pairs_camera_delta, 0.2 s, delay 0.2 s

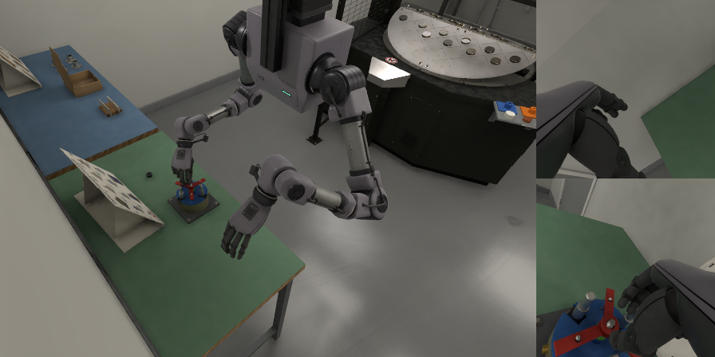R -334 2 1405, -1 75 67, -11 66 -74, 31, tips 15 24 125, 22 70 126, 5 70 126, -11 41 65, -27 38 58. L -71 158 926, -5 69 73, 74 -46 49, 96, tips 15 12 123, 26 -105 124, 5 -106 125, -16 -106 122, -40 -102 103. Base. Camera 1193, 5 -69 -72

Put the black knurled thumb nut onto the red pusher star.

R: position x=-63 y=-25 z=+33 rotation rx=+0.6 ry=+3.4 rz=+4.4 grip=+1 thumb thumb_x=+0 thumb_y=+0 thumb_z=+0 index index_x=+0 index_y=+0 index_z=+0 middle middle_x=+0 middle_y=+0 middle_z=+0 ring ring_x=+0 ring_y=+0 ring_z=+2 little little_x=+0 little_y=+0 little_z=+1 | L: position x=+0 y=+0 z=+0 | base forward=+0 left=+0 turn_left=+0.0
